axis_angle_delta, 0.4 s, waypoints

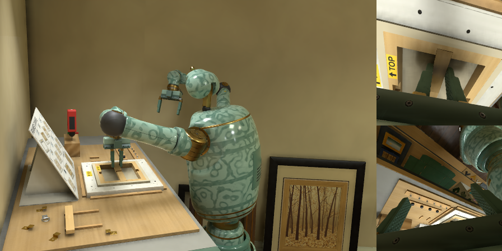R 451 -332 1082, 0 39 -92, -100 0 0, 110. L 459 208 930, -8 10 -99, -77 -64 0, 23. Base. Camera -301 1479 1450, 32 -92 -22, -94 -34 5

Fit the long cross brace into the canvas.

right position: 0.0 0.0 0.0
left position: 0.0 0.1 0.1; gripper: 3.6
base: 0.0 0.0 0.0
